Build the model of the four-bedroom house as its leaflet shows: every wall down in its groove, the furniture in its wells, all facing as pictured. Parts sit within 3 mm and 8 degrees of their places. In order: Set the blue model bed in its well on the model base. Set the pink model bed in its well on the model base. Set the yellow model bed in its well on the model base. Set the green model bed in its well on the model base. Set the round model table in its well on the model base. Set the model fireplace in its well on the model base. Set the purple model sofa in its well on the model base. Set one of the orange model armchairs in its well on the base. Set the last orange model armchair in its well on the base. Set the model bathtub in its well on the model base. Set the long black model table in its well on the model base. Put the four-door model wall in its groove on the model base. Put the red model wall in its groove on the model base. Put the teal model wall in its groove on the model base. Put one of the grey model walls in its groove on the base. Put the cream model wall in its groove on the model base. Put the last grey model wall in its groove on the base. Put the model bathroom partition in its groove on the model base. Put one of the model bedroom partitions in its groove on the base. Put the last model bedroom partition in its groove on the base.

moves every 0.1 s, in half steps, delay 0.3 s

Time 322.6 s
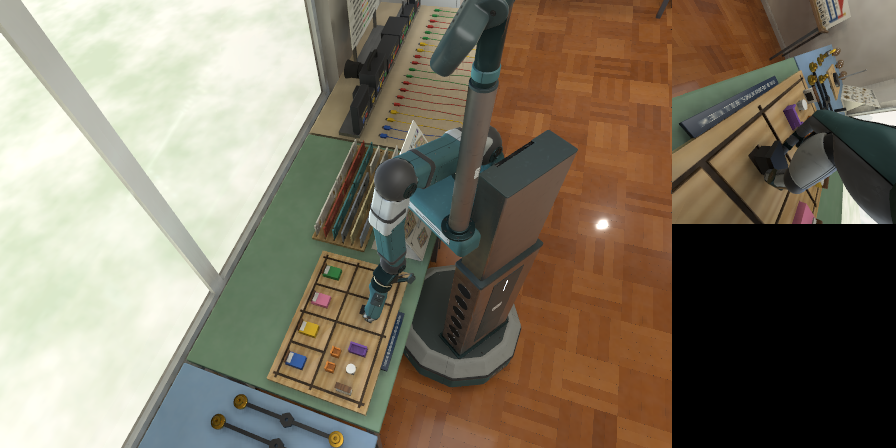C555 R485841397469592524467513407016t516524624i516565625m507545563e511699415

R497502499
hold
R496500500498500501500
R496500500497500504500
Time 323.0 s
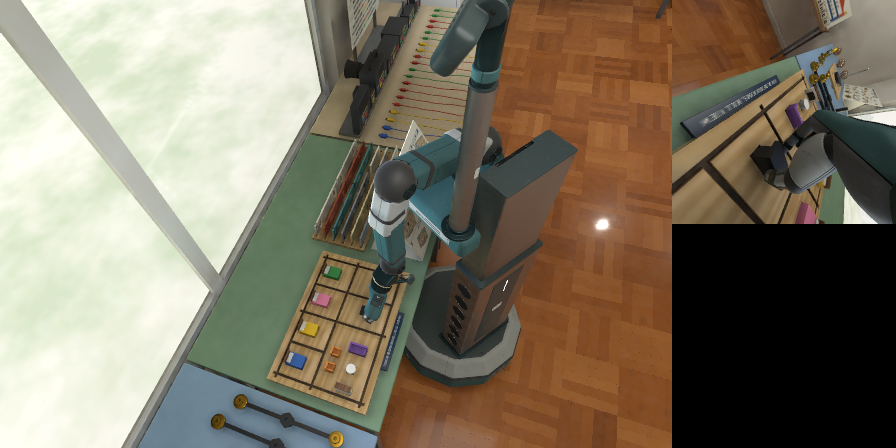C555 R485842397469592524467513407016t516524624i516565625m507545563e511700415

R498504501495500507500
R504506503492498511500
R508508503490498512500
R511508504490498512500
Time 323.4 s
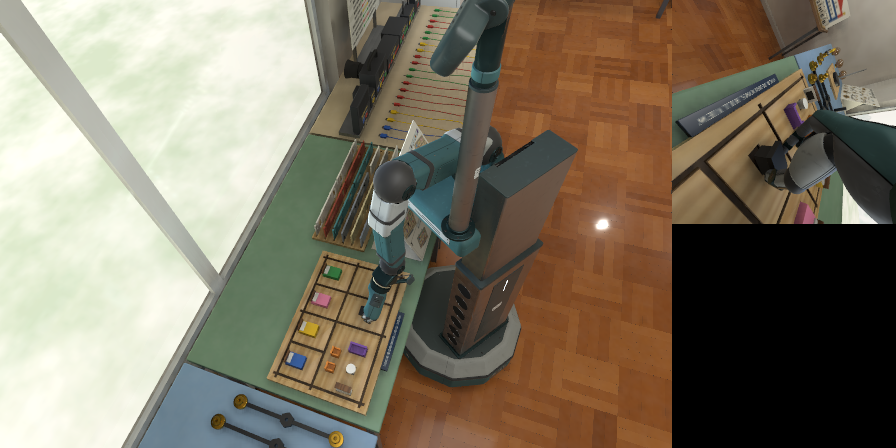C555 R484842397468592523467511406016t516524624i516565625m507545563e510701415

R508508503493498508500
R508508503496498504500
hold
R503502501
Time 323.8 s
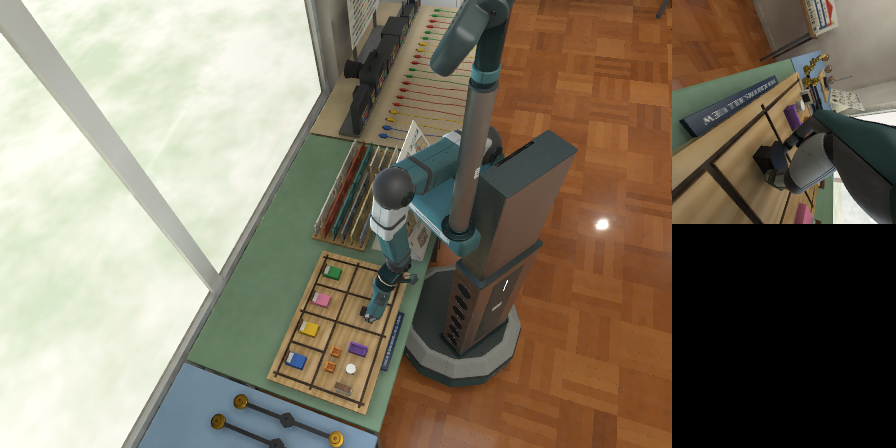C555 R486844397460590517467503406016t516524624i516565625m507545563e509705414

hold
hold
Rt500510498i501491498
R500498500t500499500i500499500
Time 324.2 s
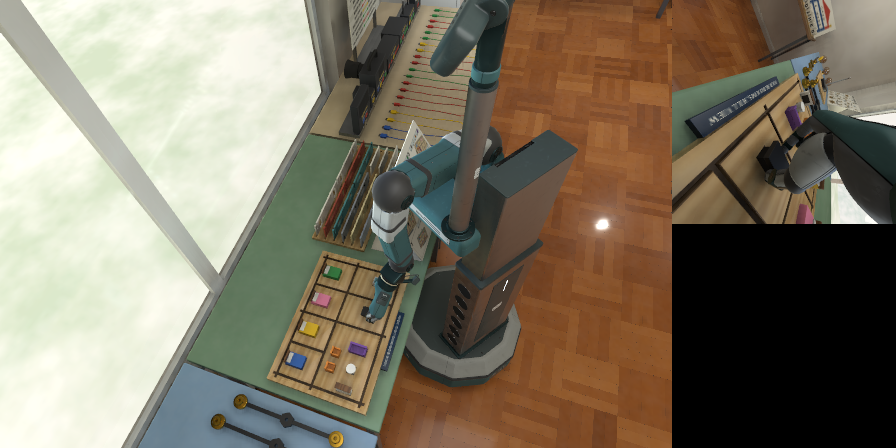C555 R486844397459590515467501405016t516524624i516565625m507545563e509707413

Rt500498500i500502500
Rt500496500i500504500
Rt500495500i500508500m500499503
Rm500499506
Rt500499500i500504500
R500492500m500500506
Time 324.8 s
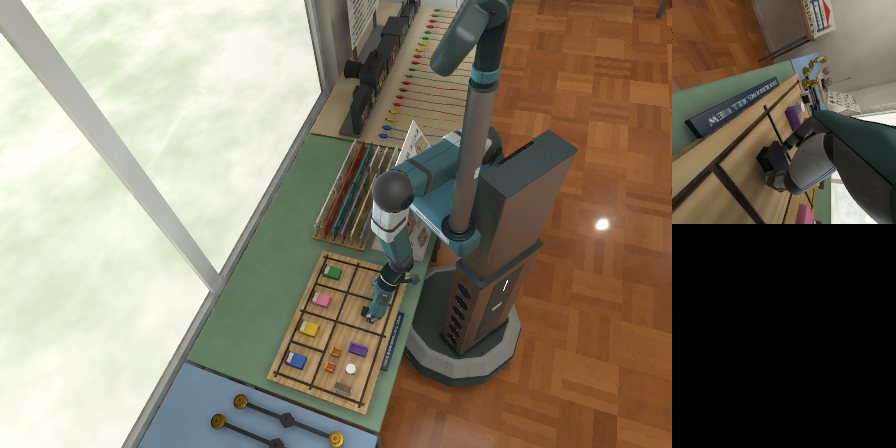C555 R486844397459590515467501405020t516522625i515568626m507545563e509707413

R501470502t500502500m499500506
R501454502
R500452500
R500462500t499500500
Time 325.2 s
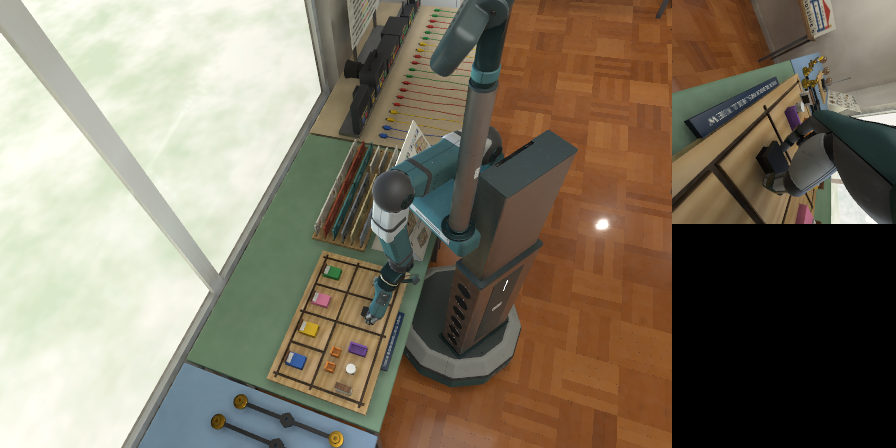C555 R486844397459590515467501405025t516519625i515574626m507543569e509706414

R500480500m500500501
hold
hold
hold
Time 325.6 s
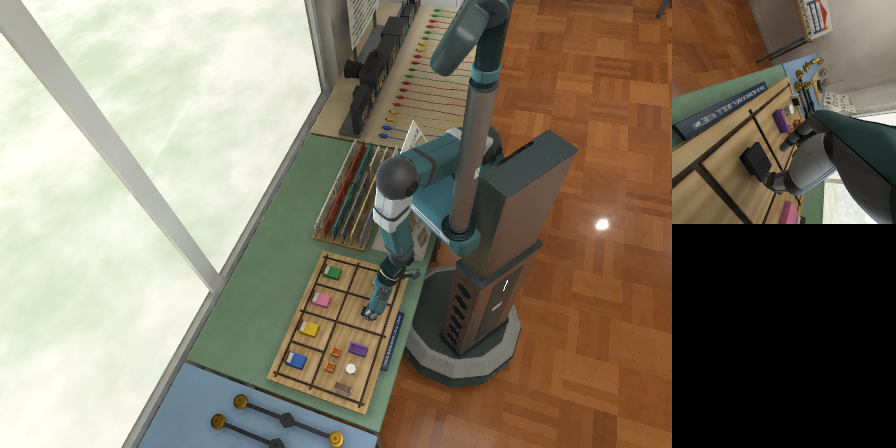C555 R487834397459590515467501405024t516520625i516574626m506543573e512697416

Rt500498500i500502500m500500502
Rt500490501i501511501m500500513
Rt500479501i502519501m498517537
Rt500473499i503523499m498548547
Rt500478497i505520497m498560535
Rt500486497i504513497m500540515
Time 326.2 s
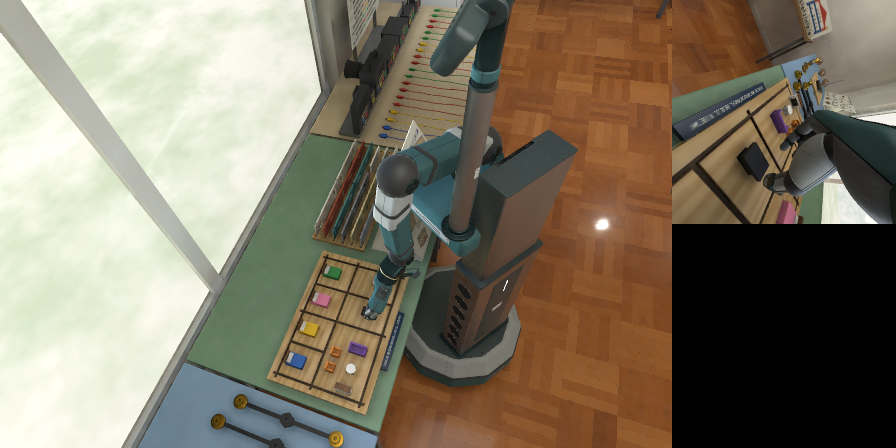C555 R487834397459590515467501405028t515517625i516578626m506543578e512696416

Rm501521501
Rm500510500
Ri500501500
R499498503500500500500t500505501i500497501m500497500
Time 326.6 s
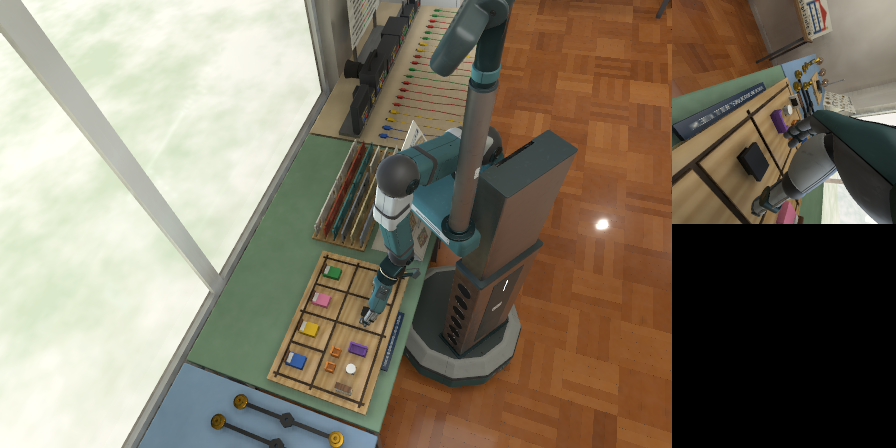C555 R487834397459590515467501405095t515490624i520603625m504597626e512696416

R487494515500506500500t500517502i500483502m500489500
R471490535499514498500i500484501m500489499
R448482562496526497500t500513500i500488500m500488500
R429476585496536496500t500510500i500490500m500488500
